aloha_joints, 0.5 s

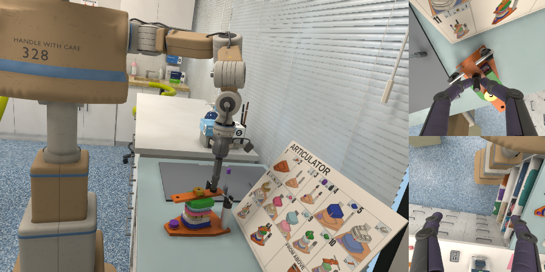R joints 143 28 -98 117 -84 49 89, 285 -196 424, 0 0 -100, 0 100 0, 126, tips 0 -74 146, 0 74 147. L joints 97 49 -115 79 -71 8 -84, 422 432 136, 1 0 -100, 91 -41 1, 12, tips 0 14 145, 0 -14 145. Torso joints 674. Base. Camera 1106 102 509, -88 36 -30, 33 93 15
[1.692, 0.862, -2.003, 1.376, -1.241, 0.137, -1.472, 0.09, 0.000, 0.014, 0.145, 0.000, -0.014, 0.145, 2.488, 0.490, -1.711, 2.048, -1.465, 0.850, 1.547, 1.00, 0.000, -0.074, 0.146, 0.000, 0.074, 0.147, 0.674, 0.000, 0.000, 0.000]

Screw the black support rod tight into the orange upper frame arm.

[1.666, 0.860, -1.951, 1.349, -1.281, 0.126, -0.298, 0.09, 0.000, 0.015, 0.145, 0.000, -0.013, 0.145, 2.489, 0.489, -1.711, 2.046, -1.467, 0.852, 1.545, 1.00, 0.000, -0.074, 0.146, 0.000, 0.074, 0.147, 0.673, 0.000, 0.000, 0.000]
